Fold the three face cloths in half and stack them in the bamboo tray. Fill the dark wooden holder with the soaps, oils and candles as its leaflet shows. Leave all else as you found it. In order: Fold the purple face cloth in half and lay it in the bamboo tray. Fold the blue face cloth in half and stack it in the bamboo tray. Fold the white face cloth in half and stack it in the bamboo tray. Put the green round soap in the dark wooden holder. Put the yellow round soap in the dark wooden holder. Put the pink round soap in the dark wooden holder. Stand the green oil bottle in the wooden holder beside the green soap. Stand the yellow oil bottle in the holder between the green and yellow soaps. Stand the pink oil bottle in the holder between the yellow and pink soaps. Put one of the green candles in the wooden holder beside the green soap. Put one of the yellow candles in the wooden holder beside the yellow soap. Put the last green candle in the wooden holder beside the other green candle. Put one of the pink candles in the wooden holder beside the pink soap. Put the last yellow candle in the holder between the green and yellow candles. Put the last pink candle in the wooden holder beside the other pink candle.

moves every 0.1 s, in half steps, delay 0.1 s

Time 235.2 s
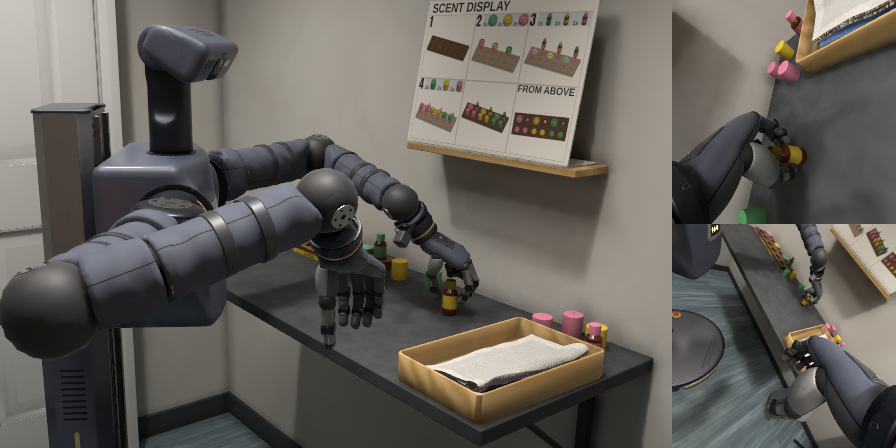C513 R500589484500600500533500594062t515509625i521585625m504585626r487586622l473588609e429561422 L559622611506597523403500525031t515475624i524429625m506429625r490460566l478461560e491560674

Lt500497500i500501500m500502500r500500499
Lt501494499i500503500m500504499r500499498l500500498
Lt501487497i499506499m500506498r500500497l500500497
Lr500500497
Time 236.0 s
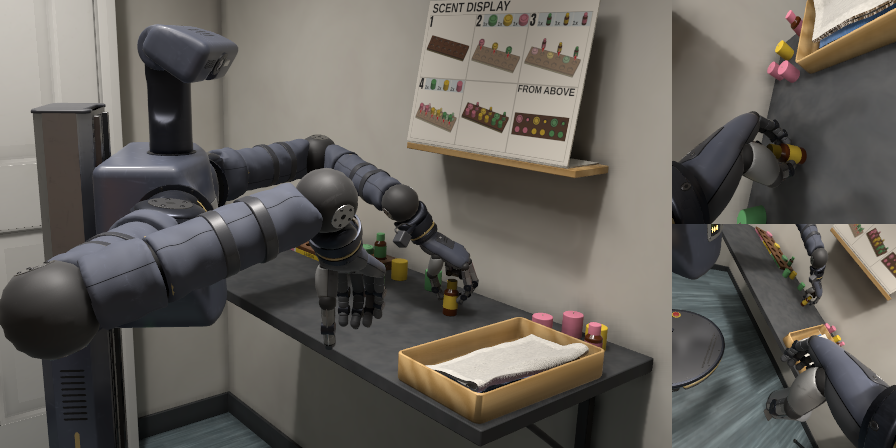C513 R500589484500600500533500594062t515509625i521585625m504585626r487586622l473588609e429561422 L559622611506597523403500525024t516470624i523432625m506431624r490459561l479460555e491560674

Lm500506499l500500498
hold
Lr500499498l500499498
hold
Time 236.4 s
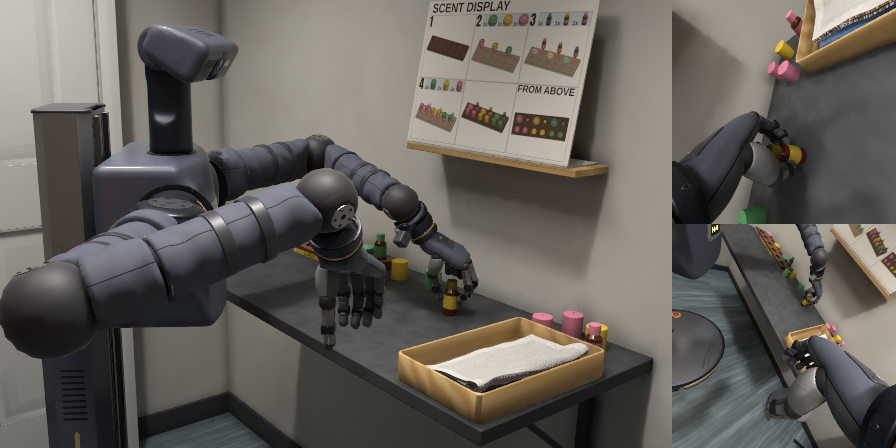C513 R500589484500600500533500594062t515509625i521585625m504585626r487586622l473588609e429561422 L560622611506597523403500525024t515470624i523432625m506432625r490460558l479460553e491560674

hold
L497494501r499499499l500499499
L498490499
L498486499
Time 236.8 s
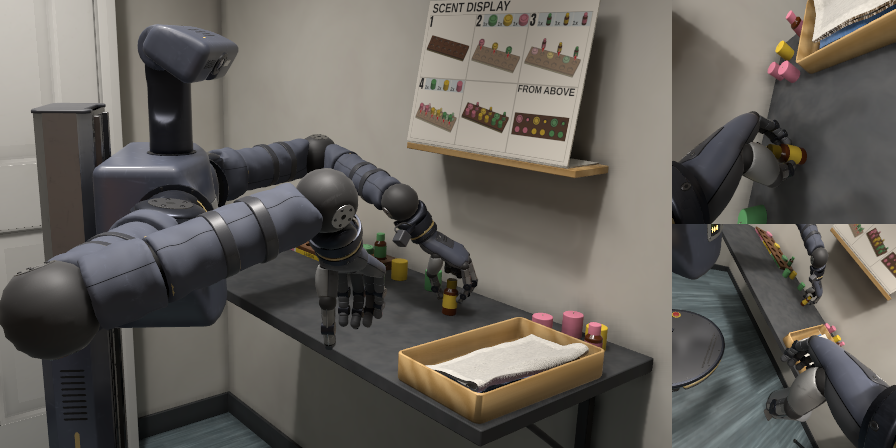C513 R500589484500600500533500594062t515509625i521585625m504585626r487586622l473588609e429561422 L559621611506597523403500525023t515470624i523433625m506432625r490458556l478458551e491560674

L497484498
L497480498e498482499
L497478498e498482499
L498478499
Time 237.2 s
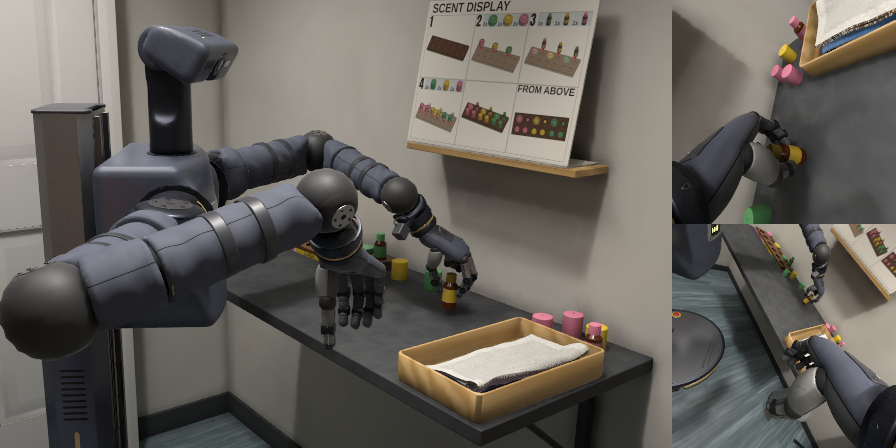C513 R500589484500600500533500594062t515509625i521585625m504585626r487586622l473588609e429561422 L559617611506597523403500525023t515470624i523433625m506432625r490458556l478458551e491558674

L497478501
L492478509
L483476518500502500500
L475474529500506500500
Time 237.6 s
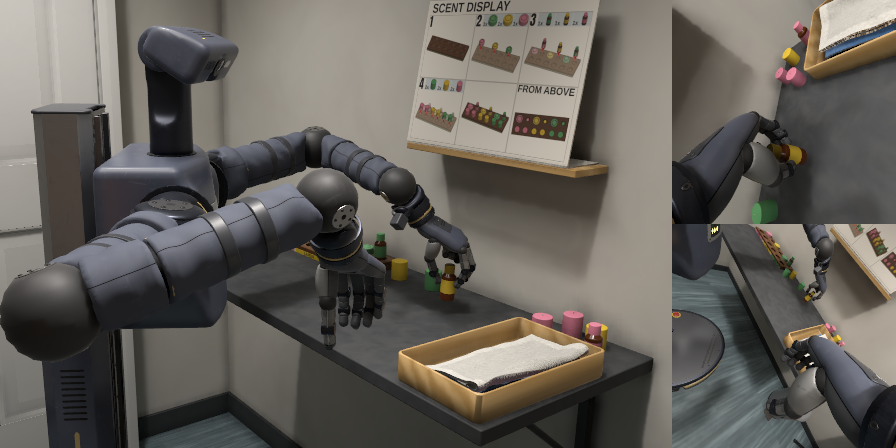C513 R500589484500600500533500594062t515509625i521585625m504585626r487586622l473588609e429561422 L557612613506597523403500525023t515470624i523433625m506432625r490458556l478458551e488555676

L464474539500508500500
L460478545500506500500
L457484548500506500500
L457490548500508500500
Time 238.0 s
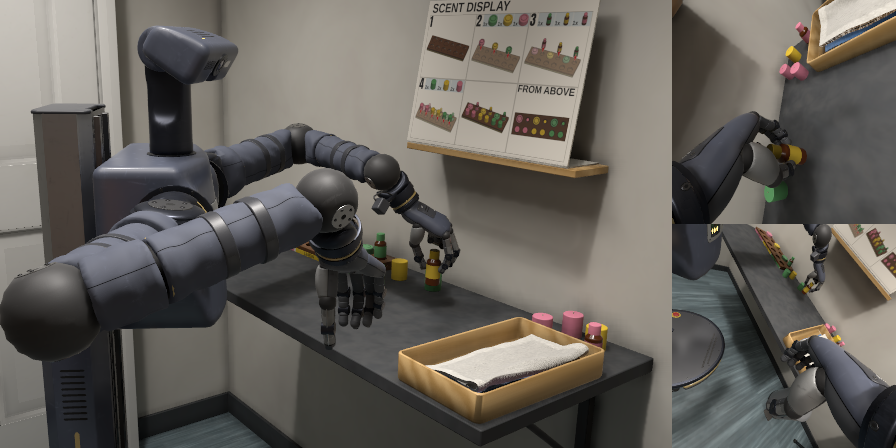C513 R500589484500600500533500594062t515509625i521585625m504585626r487586622l473588609e429561422 L549607622508597523405500530023t515470624i523433625m506432625r490458556l478458551e476555685

L459494550500508500500e435504536
L459496554500508500500e429506534
L457496560500508500500e420510533
L455496563499510502500
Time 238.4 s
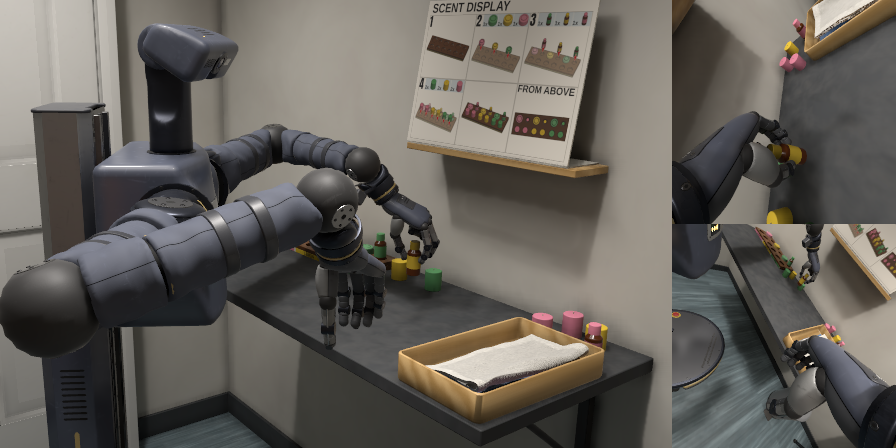C513 R500589484500600500533500594062t515509625i521585625m504585626r487586622l473588609e429561422 L540606634510597523407501536023t515470624i523433625m506432625r490458556l478458551e460557694

L455496563499510502500
L455496566500510500500
L456496569502510501500
L457498570502508501500
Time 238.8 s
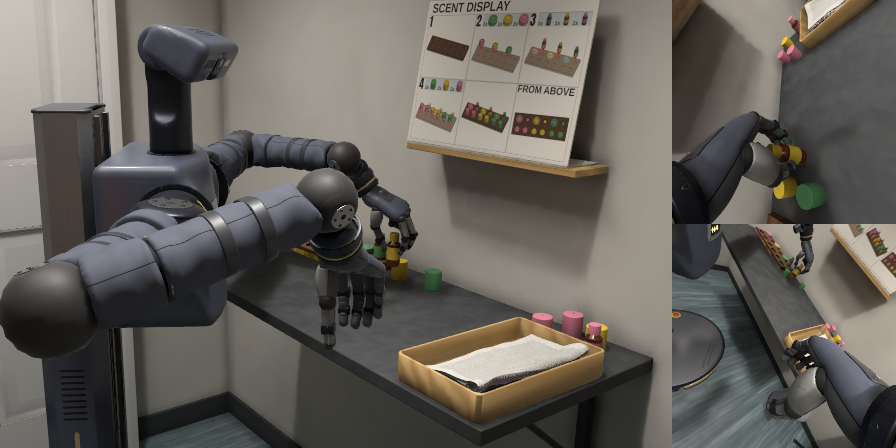C513 R500589484500600500533500594062t515509625i521585625m504585626r487586622l473588609e429561422 L531606647511597522410501543023t515470624i523433625m506432625r490458556l478458551e445561698

L457498570500508500500
L458498568500510500500
L460500567500510500500
L461502565499510502500
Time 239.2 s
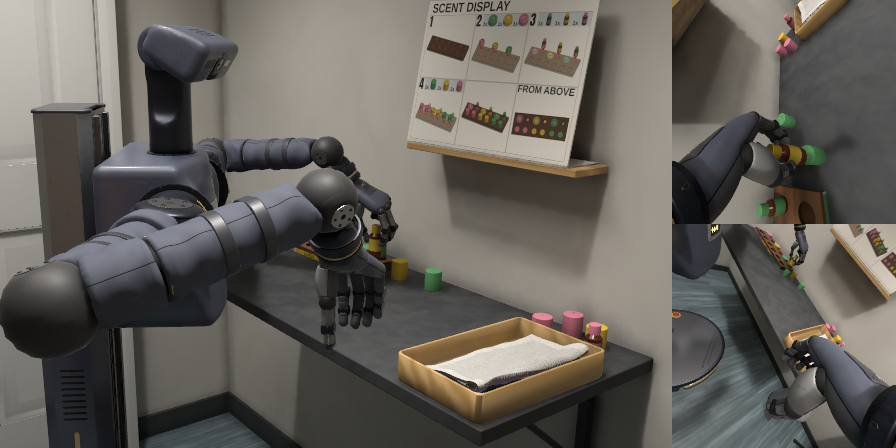C513 R500589484500600500533500594062t515509625i521585625m504585626r487586622l473588609e429561422 L521605664513597521413501550023t515470624i523433625m506432625r490458556l478458551e423567699

L462500566499510502500
L461502568502510501500e446522487
L460504570502510501500e456524487
L463504569500512500500i500505499m499507498r500499499
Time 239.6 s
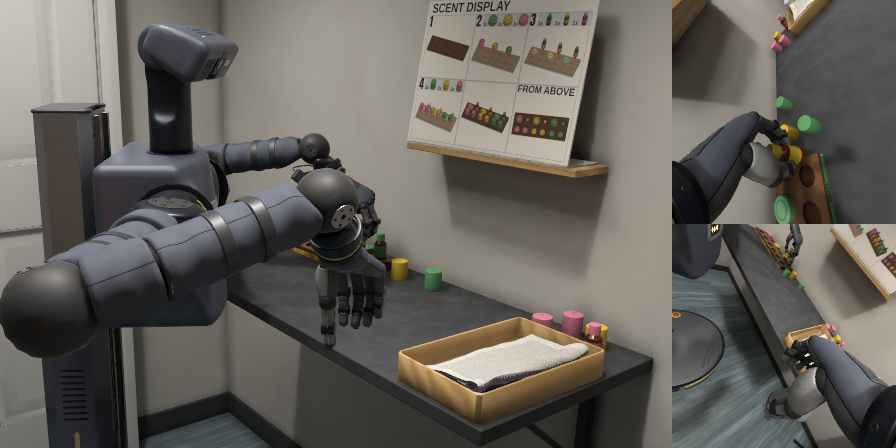C513 R500589484500600500533500594062t515509625i521585625m504585626r487586622l473588609e429561422 L513606679514597520417500556023t515470624i523433625m506432625r490458556l478458551e411571696

L466506569500512500500
L470506566502510501500
L473506561502508501500
L479504556500506500500
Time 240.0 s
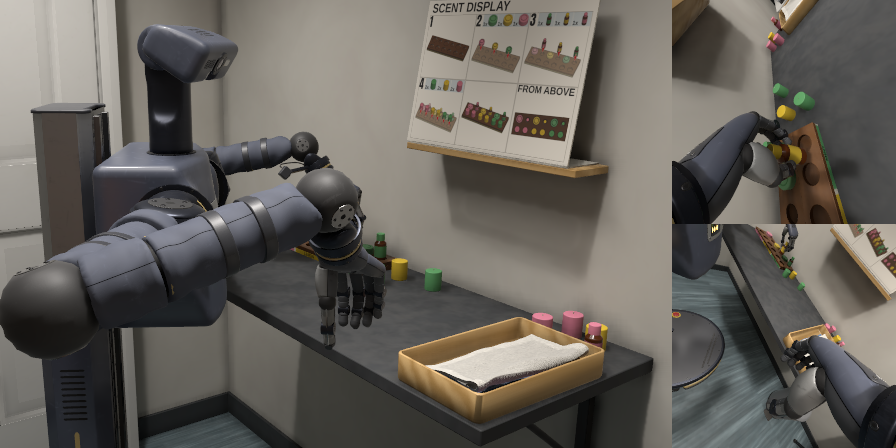C513 R500589484500600500533500594062t515509625i521585625m504585626r487586622l473588609e429561422 L507607692515597519422500562023t515470624i524433625m505432625r490457556l478458551e406573694

L485504550500506500500
L493504546e506506502
L500504543502502501500
L504504544502502501500
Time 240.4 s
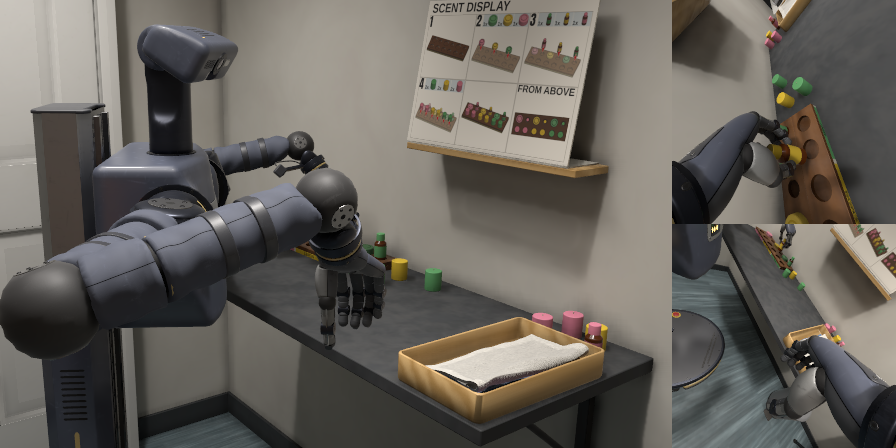C513 R500589484500600500533500594062t515509625i521585625m504585626r487586622l473588609e429561422 L505608704516597518424500565023t515470624i524433625m505432625r490457556l478458551e406574694

L505504542500504500500
L506504541
L509502540
L509504537502502501500
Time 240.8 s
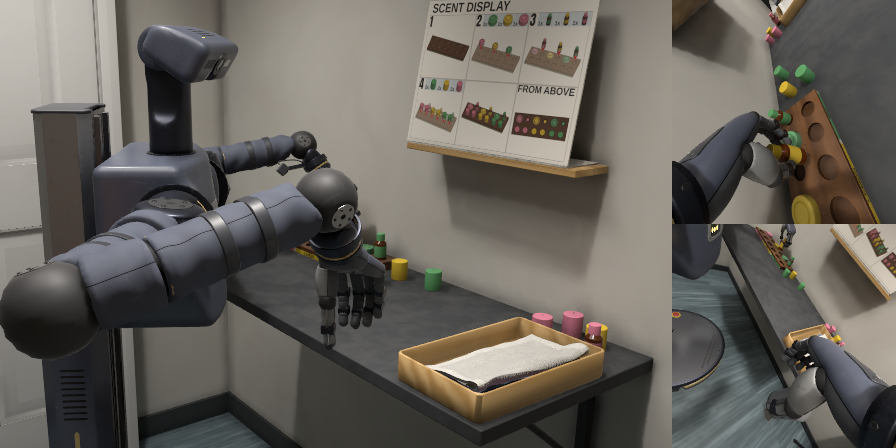C513 R500589484500600500533500594062t515509625i521585625m504585626r487586622l473588609e429561422 L507609713516597518425500566023t515470624i524433625m505432625r490457556l478458551e410572696

L510504531
L510504524
L508504517
L507508512
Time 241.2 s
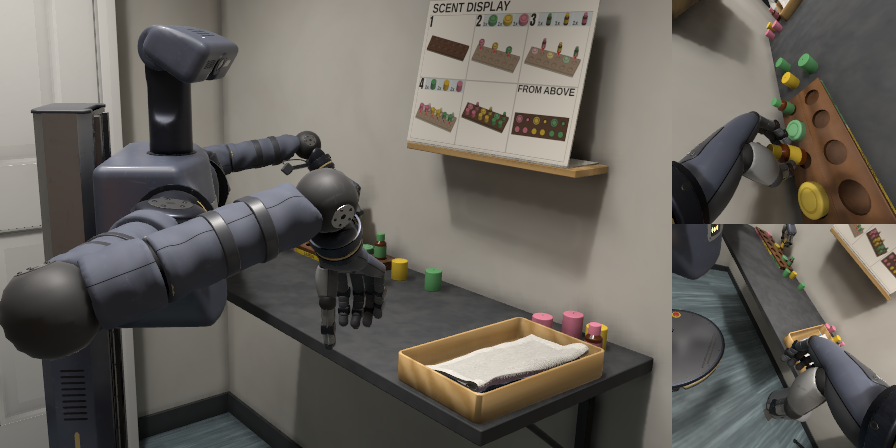C513 R500589484500600500533500594062t515509625i521585625m504585626r487586622l473588609e429561422 L509610719516597518426500567023t515470624i524433625m505432625r490457556l478458551e414571697

L507510507
L507512504
L505514503
L503512502
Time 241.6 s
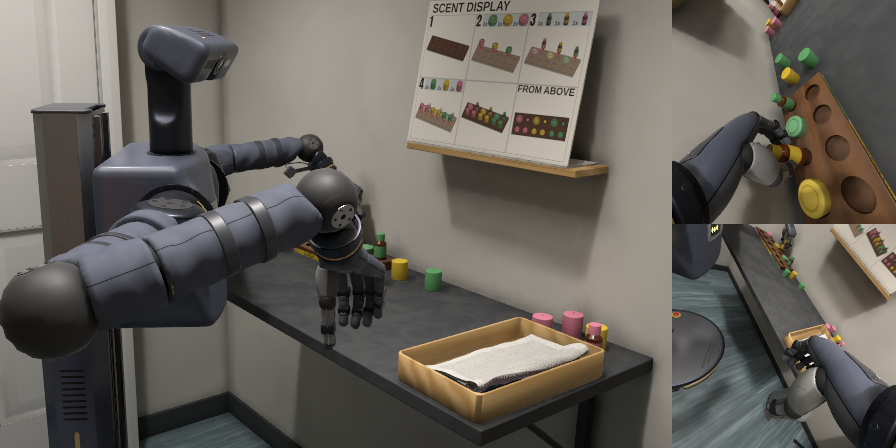C513 R500589484500600500533500594062t515509625i521585625m504585626r487586622l473588609e429561422 L510613720516597518426500567023t515470624i524433625m505432625r490457556l478458551e416570697

L502508501
L500504500
L500502500
hold
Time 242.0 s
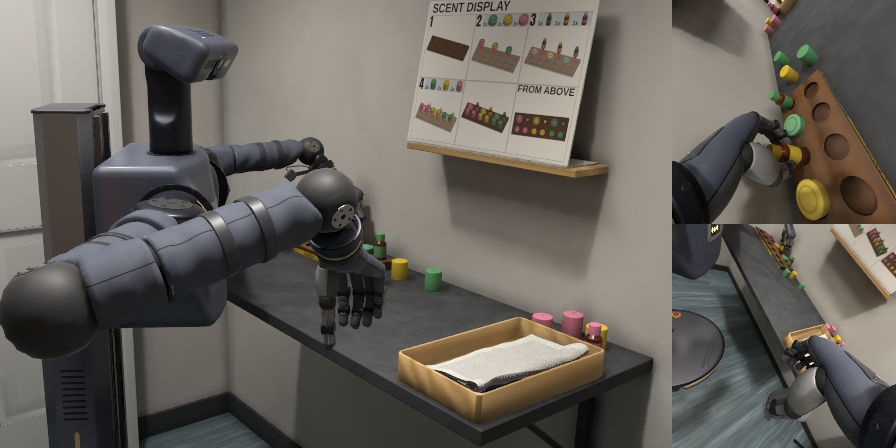C513 R500589484500600500533500594062t515509625i521585625m504585626r487586622l473588609e429561422 L510614720516597518426500567023t515470624i524433625m505432625r490457556l478458551e416570697

hold
L500500500
L500502500
L501506498
L501506498
L500504500
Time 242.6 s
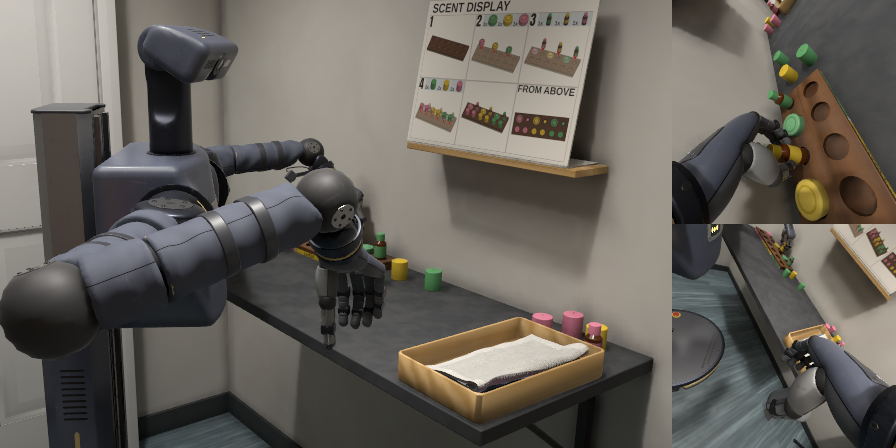C513 R500589484500600500533500594062t515509625i521585625m504585626r487586622l473588609e429561422 L511615720516597518426500567023t515470624i524433625m505432625r490457556l478458551e416570697

L500504500
L500506500
L498506499
L498506499
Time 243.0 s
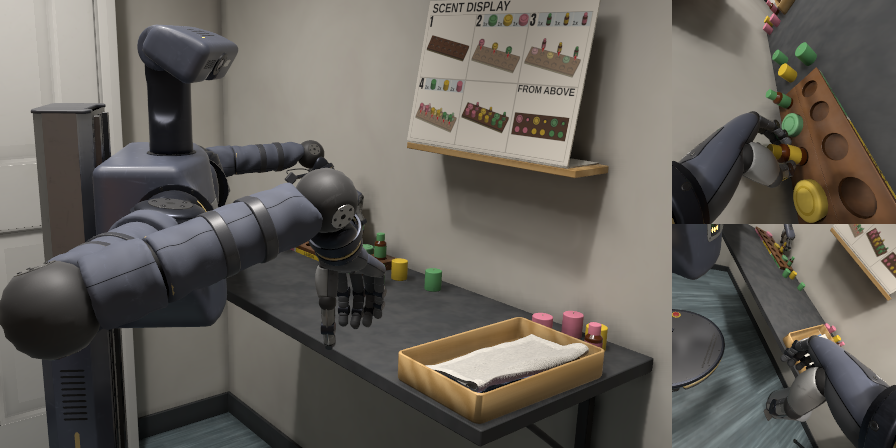C513 R500589484500600500533500594062t515509625i521585625m504585626r487586622l473588609e429561422 L511616720516597518426500567023t515470624i524433625m505432625r490457556l478458551e416570697

L500506500
L500504500t501490498i499505499m501507497
L500504500
L500504500
